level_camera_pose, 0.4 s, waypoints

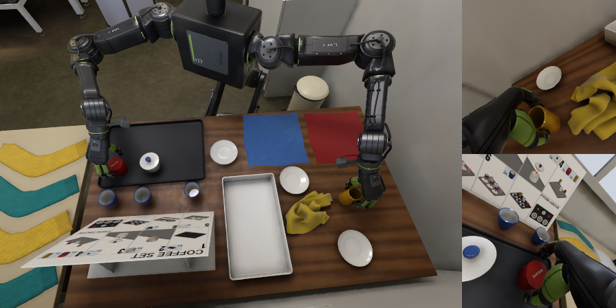R -438 738 322, 0 100 -1, -17 -1 -99, 77, tips 15 1 125, 24 93 125, 6 92 125, -10 40 66, -21 39 60. L 434 721 197, 0 100 1, -34 -1 94, 40, tips 15 -17 124, 24 -72 125, 7 -72 125, -10 -42 57, -22 -42 51. Base. Camera 802, 1 90 44, 100 -1 0
R391684331500600499483499401077t500500500i500500500m500500500r500500500l500500500 L609680299500600501466499594040t500500500i500500500m500500500r500500500l500500500 B500500500

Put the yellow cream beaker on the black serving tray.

R391674331500600499483499401077r500500499 L608669299500600501466499594025t502482497i499510498m500508498r500499499l501501501
